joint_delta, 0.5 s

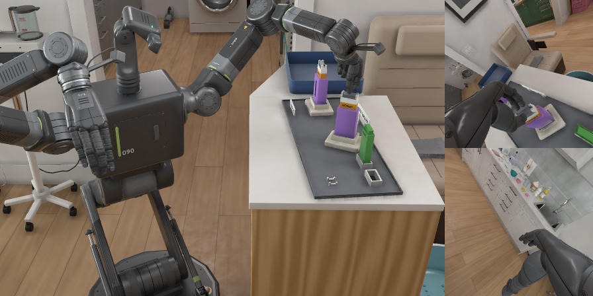R joints 148 45 -89 103 -79 98 -120, 430 -174 307, 0 0 -100, 100 0 0, 96, tips 15 -12 123, 21 106 124, 4 106 125, -13 107 122, -28 104 102. L joints 25 132 -18 93 96 -105 110, 262 632 208, 0 0 -100, 56 -83 0, 12, tips 15 -33 124, 24 -60 125, 6 -60 125, -10 -40 66, -21 -39 59. Torso joints 188. Base. Camera 1357 -330 862, -77 37 -52, 44 90 -3

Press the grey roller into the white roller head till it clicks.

L500500500500500500500488t500494500i500508500m500508500r500500500l499500500 B500500500
